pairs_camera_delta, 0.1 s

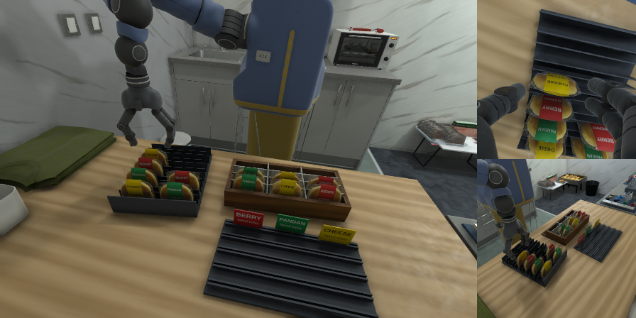R -285 -61 714, -5 82 58, 99 -2 11, 86, tips 0 -55 176, 15 53 178, -15 54 178. Base. Camera 503, 5 -82 -57

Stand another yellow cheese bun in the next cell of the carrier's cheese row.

position x=-1 y=+11 z=+8 rotation rx=-0.3 ry=+0.0 rz=+0.0 grip=+1 thumb thumb_x=+0 thumb_y=+0 thumb_z=+0 index index_x=+0 index_y=+0 index_z=+0 middle middle_x=+0 middle_y=+0 middle_z=+0 | base forward=+0 left=+0 turn_left=+0.0
